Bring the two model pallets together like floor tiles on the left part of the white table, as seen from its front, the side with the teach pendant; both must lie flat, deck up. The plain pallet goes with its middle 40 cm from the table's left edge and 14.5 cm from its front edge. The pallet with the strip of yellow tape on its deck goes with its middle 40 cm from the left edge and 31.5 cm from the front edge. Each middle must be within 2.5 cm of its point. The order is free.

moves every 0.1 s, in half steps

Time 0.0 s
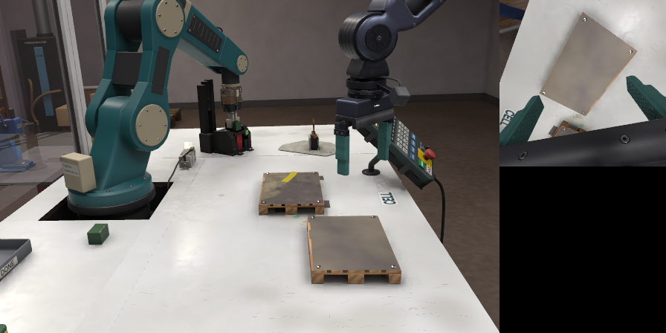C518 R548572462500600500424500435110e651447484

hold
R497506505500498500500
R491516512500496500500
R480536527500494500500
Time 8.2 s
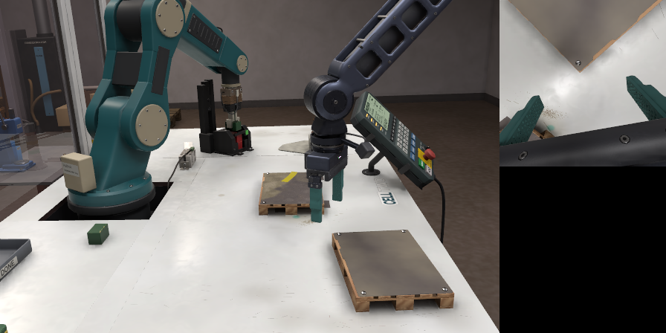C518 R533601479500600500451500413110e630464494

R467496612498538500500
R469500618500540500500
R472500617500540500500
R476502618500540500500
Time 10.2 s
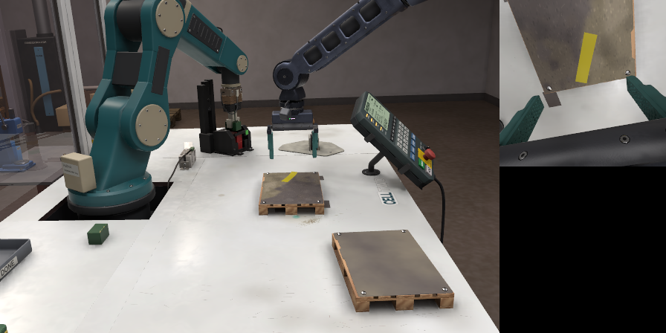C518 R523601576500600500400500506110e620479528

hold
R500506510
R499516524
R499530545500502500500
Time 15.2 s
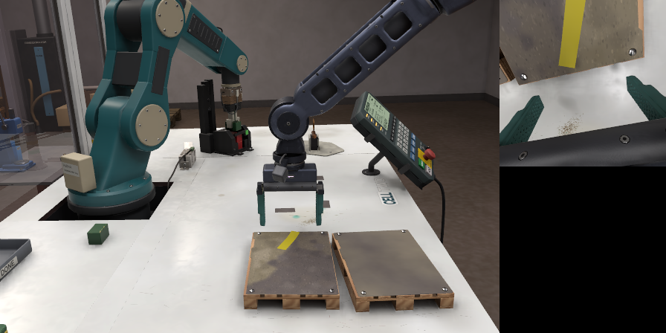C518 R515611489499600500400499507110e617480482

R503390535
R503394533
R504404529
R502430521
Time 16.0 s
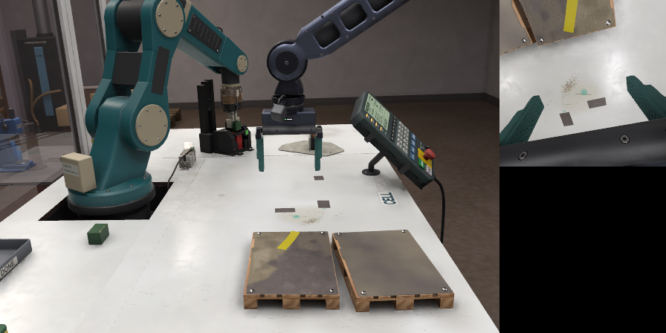C518 R515584497499600500400499507110e626468487

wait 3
R498500498
R499500496
hold
hold
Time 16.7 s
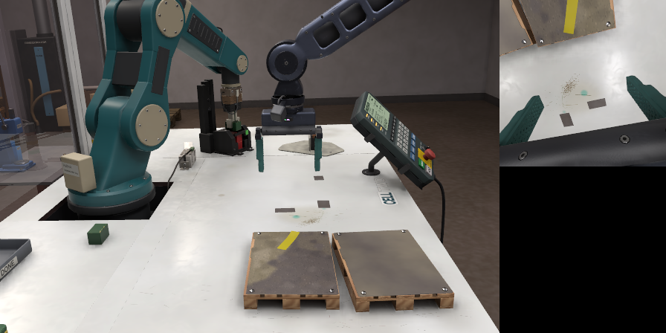C518 R515585497500600500400500507110e626468487

hold
hold
hold
hold
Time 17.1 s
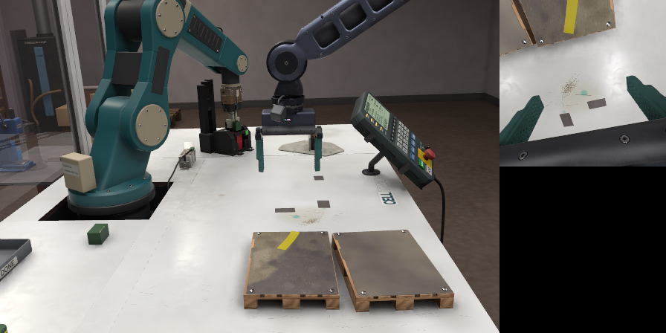C518 R515585497500600500400500507110e626468487

hold
hold
hold
hold
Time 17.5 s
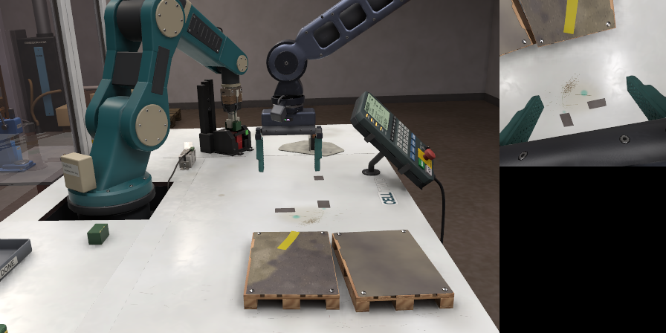C518 R515585497499600500400500507110e626468487

done
